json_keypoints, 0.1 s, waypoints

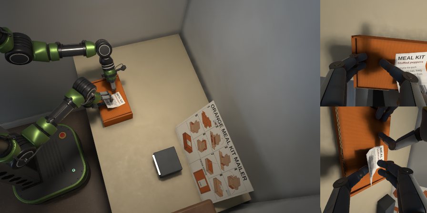R 489 -22 901, 61 9 -79, 79 8 61, 16, tips 0 -17 145, 12 16 147, -12 17 147. L 546 79 871, 1 2 -100, -4 -100 -2, 29, tips 0 22 144, 12 -23 146, -12 -24 146. Base. Camera 406 -577 2106, 24 33 -91, 91 -40 10
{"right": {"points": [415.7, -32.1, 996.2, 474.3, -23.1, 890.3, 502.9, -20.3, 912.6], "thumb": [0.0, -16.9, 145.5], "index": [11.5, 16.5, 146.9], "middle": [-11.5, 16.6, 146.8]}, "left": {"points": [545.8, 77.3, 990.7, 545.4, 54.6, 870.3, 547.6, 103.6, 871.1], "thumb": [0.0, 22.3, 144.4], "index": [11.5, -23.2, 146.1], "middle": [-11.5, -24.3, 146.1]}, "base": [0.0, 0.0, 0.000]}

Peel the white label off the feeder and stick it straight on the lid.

{"right": {"points": [410.2, -32.1, 991.8, 475.2, -22.9, 890.8, 491.3, -21.2, 903.4], "thumb": [0.0, -9.0, 145.5], "index": [11.5, 7.1, 146.9], "middle": [-11.5, 8.2, 146.8]}, "left": {"points": [545.2, 76.7, 988.8, 544.3, 52.6, 868.4, 546.6, 105.2, 869.3], "thumb": [0.0, 23.9, 145.0], "index": [11.5, -24.7, 146.8], "middle": [-11.5, -23.5, 146.6]}, "base": [0.2, 0.0, 0.000]}
